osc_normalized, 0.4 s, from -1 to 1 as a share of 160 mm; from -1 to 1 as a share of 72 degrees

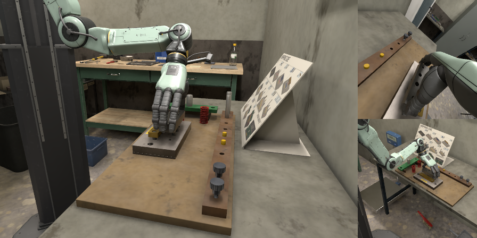R 452 376 89, -1 -2 -100, 80 -60 0, 115, tips 21 -19 144, 29 139 141, 6 138 144, -18 127 144. Base. Camera 1065 107 321, -86 39 -33, 41 91 2

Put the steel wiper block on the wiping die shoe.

[0.001, 0.002, -0.022, 0.014, -0.013, -0.007, -1.00, -0.005, -0.007, 0.003, 0.004, -0.008, 0.002, 0.000, 0.000, 0.000, 0.000, -0.025, 0.005, 0.000, 0.000, 0.000]
